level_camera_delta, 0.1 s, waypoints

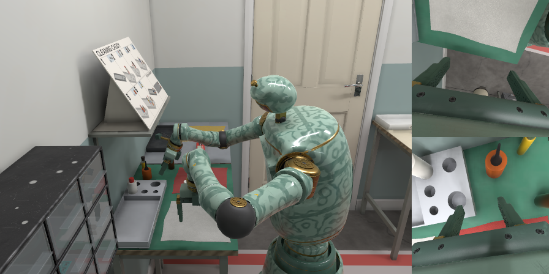R -219 708 1321, -47 88 3, 4 -2 100, 64. L -40 663 886, 0 100 1, 100 0 -3, 110. Base. Camera 788, -1 39 92, 100 3 0

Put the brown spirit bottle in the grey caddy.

R553506582501499504500 L500500500500500500500 B500500500
